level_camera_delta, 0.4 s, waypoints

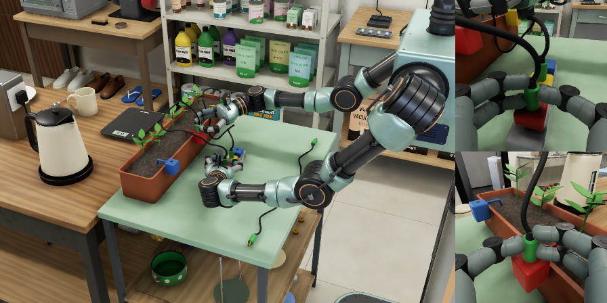R -117 874 1474, -86 18 -47, -49 -5 87, 7, tips 0 -14 130, 12 9 131, -12 11 132. L -26 941 1377, 15 19 97, 99 6 -16, 7, tips 0 14 129, 12 -9 131, -12 -11 131. Base. Camera 1827, -1 55 83, 100 2 0

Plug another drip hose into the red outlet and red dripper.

R501500500500500500510t500492501i500511499m500509498 L500500500500500500509t500507501i500489499m500491499 B500500500
